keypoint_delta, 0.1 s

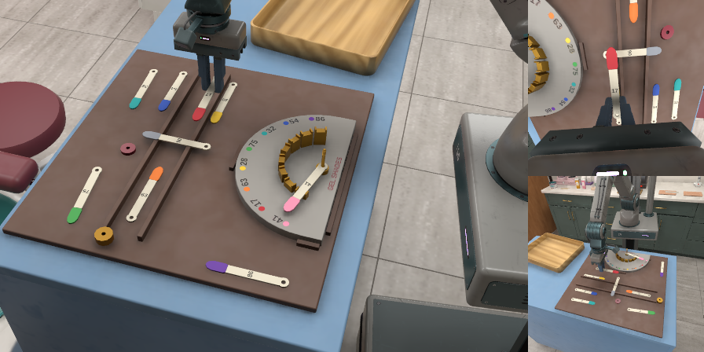R -78 678 888, 0 100 0, -96 0 27, 13. Camera 1657, 1 71 70, 100 -2 0

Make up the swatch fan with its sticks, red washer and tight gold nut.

R547499451487499499515499499
